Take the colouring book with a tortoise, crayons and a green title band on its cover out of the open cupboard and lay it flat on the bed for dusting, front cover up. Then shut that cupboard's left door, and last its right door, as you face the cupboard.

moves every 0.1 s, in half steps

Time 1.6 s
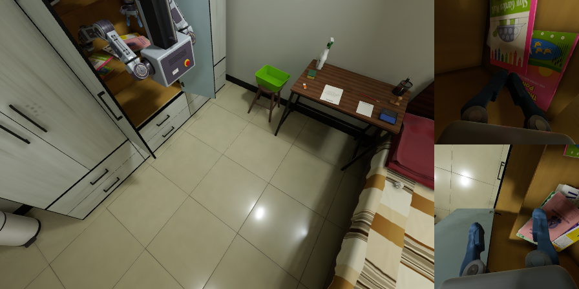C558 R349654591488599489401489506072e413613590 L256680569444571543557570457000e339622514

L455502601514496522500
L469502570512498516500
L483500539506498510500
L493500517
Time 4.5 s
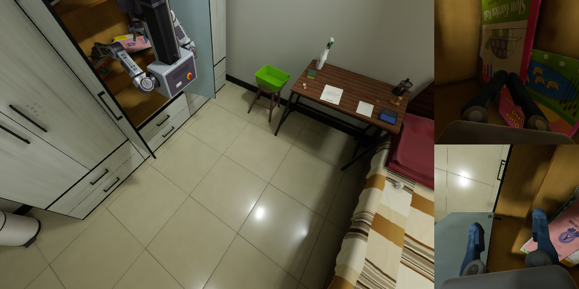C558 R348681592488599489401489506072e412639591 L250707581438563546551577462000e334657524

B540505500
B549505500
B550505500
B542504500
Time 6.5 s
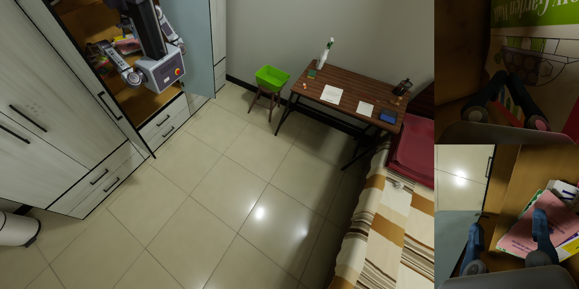C558 R325681605488599489401489506072e389639604 L226718595438563546551577462000e309661538

L497542500
L499522499
hold
hold
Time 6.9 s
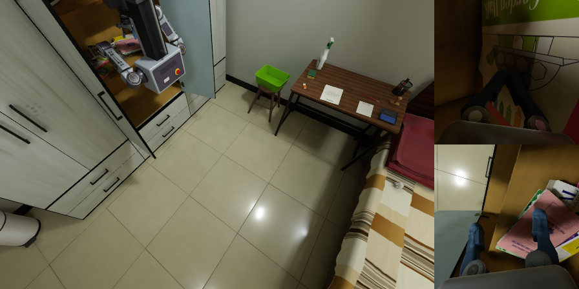C558 R325681605488599489401489506072e389639604 L226721595437563546551578462000e308663539

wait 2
L500502500
L500504500
L500508500
L500510500
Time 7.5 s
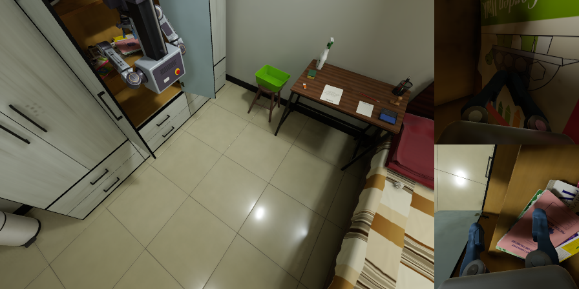C558 R325681605488599489401489506072e389639604 L226722595437563546551578462000e308663539

L500510500
L500510500
L500510500
L500512500
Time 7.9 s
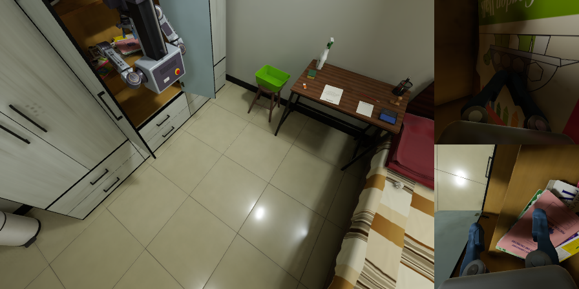C558 R325681605488599489401489506072e389639604 L226723595437563546550578463000e307664539

hold
L500510500
L500508500
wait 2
B497500500
B488500500
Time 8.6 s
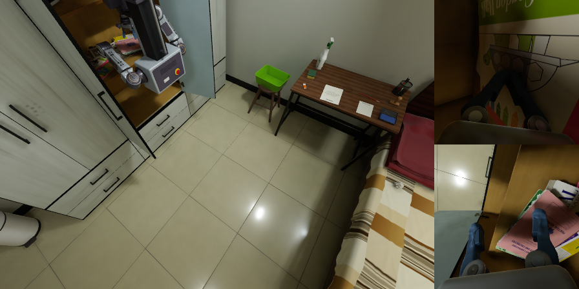C558 R325680605488599489401489506072e390639604 L226723595437563546550578463000e308664539

B475500500
B461500500
B450500500
B443500500
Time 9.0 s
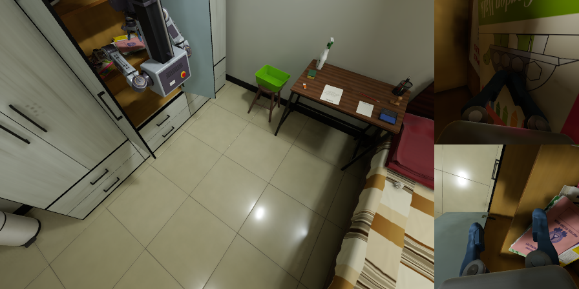C558 R339680594488599489401489506072e401639595 L240723585437562546550578463000e319664530

B439500500
B437500500
B438500500
B442500499
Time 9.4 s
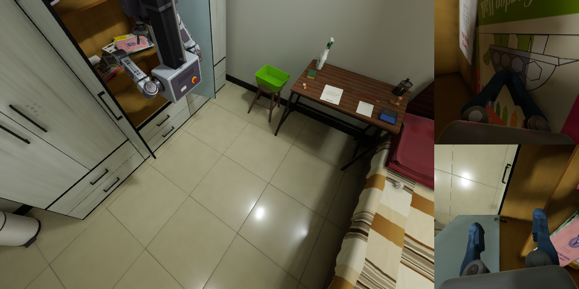C558 R361681578488599489401489506072e423639579 L261723568437562546550578463000e341664515

B449500499
L503508500 B460500500
B472500500
B485500500
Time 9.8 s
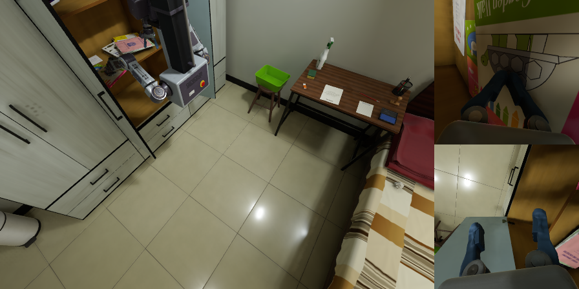C558 R374681569488599489401489507072e438639569 L275724559437563546550578463000e355664504

hold
hold
hold
hold
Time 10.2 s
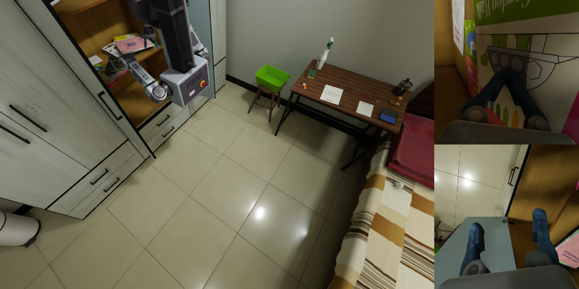C558 R374681569488599489401489507072e438639568 L275724559437563546550578462000e356664503

hold
L516484497501498501500
L530470492503494503500
L550464487505484509500
L560470484509474516500
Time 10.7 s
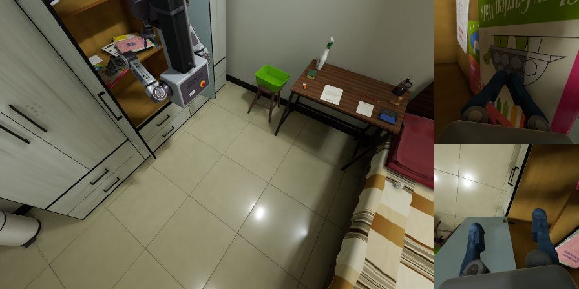C558 R374681569488599489401489507072e438639568 L278721558436562546550579464000e361659503

L566480481510466520500e567456513
L572486476513464523540e558464505
L585496470513472526500e542468493
L597504465512484529500e530474489
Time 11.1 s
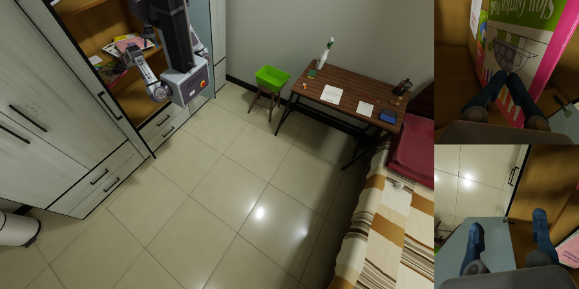C558 R374681569488599489401489507072e438639568 L291718554420549535545587480002e371652504

L596510463511492528500e515484490
L583512470508498525500e500496494
L552510481e494502500
L526504493502500509500
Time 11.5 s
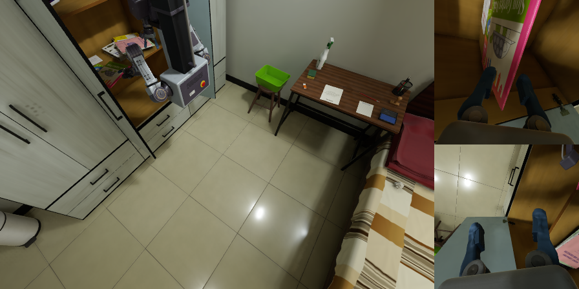C558 R374681569488599489401489507072e438640568 L304719549414537535534593486031e372650502

hold
hold
hold
hold
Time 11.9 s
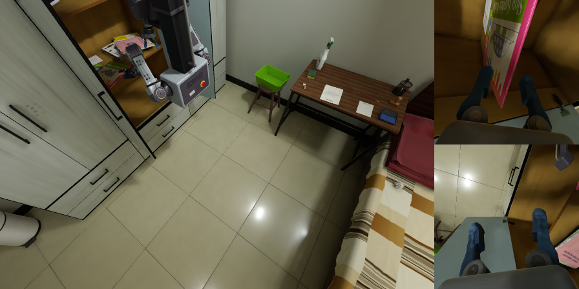C558 R374681569488599489401489507072e438639568 L306719549413534535532594487040e372650503

L497520503502498506500e483524517
L491538508505494512500e471548534
L474548515506494513500e462564542
L453542523505494512500e453566528
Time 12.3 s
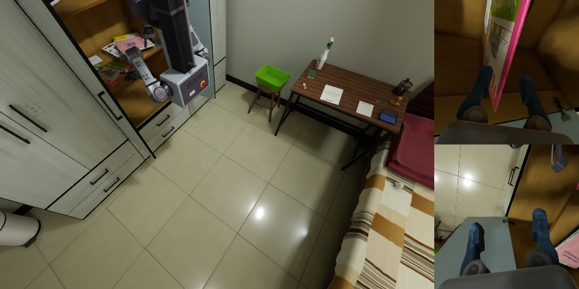C558 R374681569488599489401489507072e438639568 L304725550410529534527596490040e369656507

L437526526502498509500e448554508
L429514525502498506460
L432504523
L445502519
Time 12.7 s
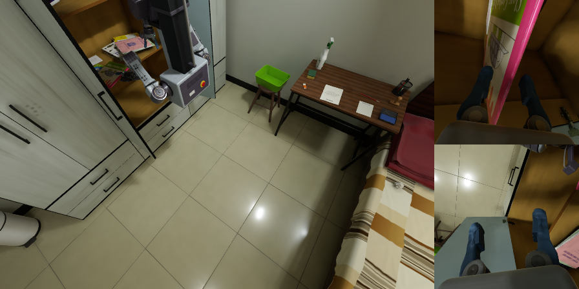C558 R374681569488599489401489507072e438640568 L294728554409526533524597492040e361665508

L465500512500502500500
L483498505
L496484501502502506500
L503468500505500512500
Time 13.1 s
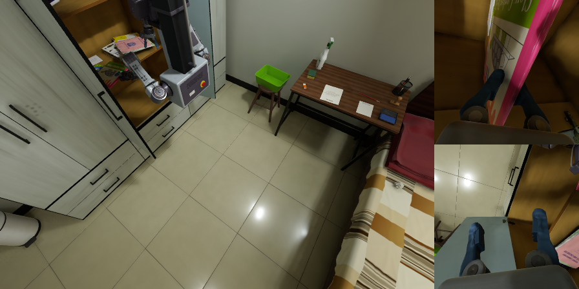C558 R374681569488599489401489507072e438640568 L289726555409524533522597492006e359666508

L511450498507500520500
L519436494510500526500
L522434491510500529500
L522442491508500525500
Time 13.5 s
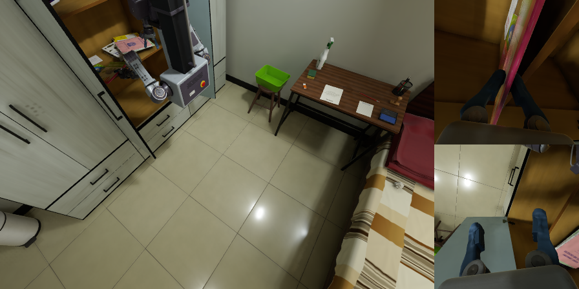C558 R374681569488599489401489507072e438640568 L292717554407510534509600497004e362663508

L514460495505500517500
L507478499504500510500
hold
hold
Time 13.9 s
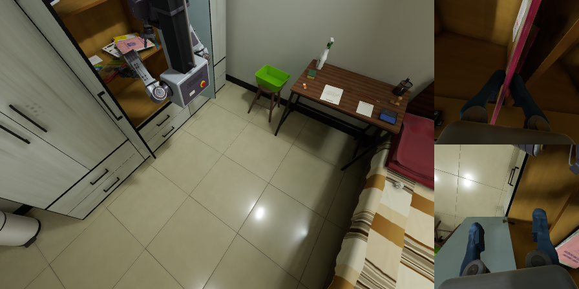C558 R374681569488599489401489507072e438640568 L294713554406504534504600499004e363662508

hold
hold
B496499501
L500498500501500501500 B489497502
B481494504
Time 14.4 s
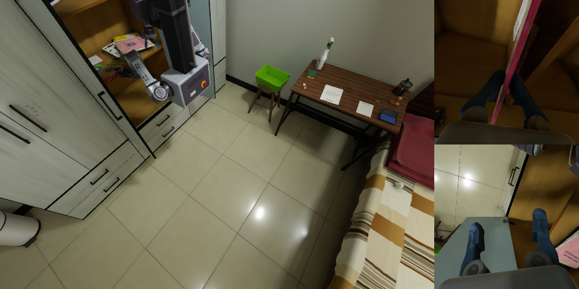C558 R375680568488599489401489506072e440640567 L295713553406504534504600499004e365662508

B473491506
L502500499 B466489508
B459487509
B452485510
